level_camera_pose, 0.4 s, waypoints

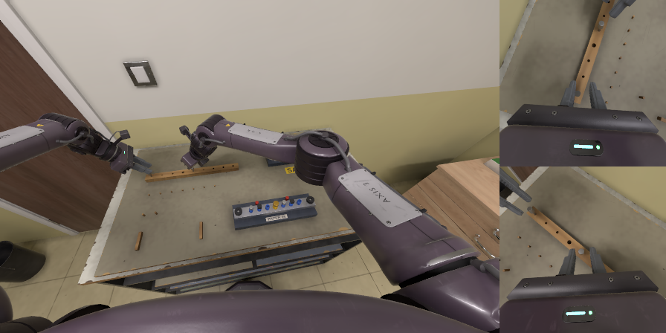R -239 525 464, -47 81 34, 59 0 81, 27. L -416 528 434, 46 86 20, 41 -1 -91, 26. Base. Head -2 50. Camera 623, 0 77 64, 100 0 0
R440631366453581534559500581027 L396632358546586520541499409026 B500500500 E500500

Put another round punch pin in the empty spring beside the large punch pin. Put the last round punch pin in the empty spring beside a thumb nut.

R436635367452581534557500582027 L392635359545587521542500409026
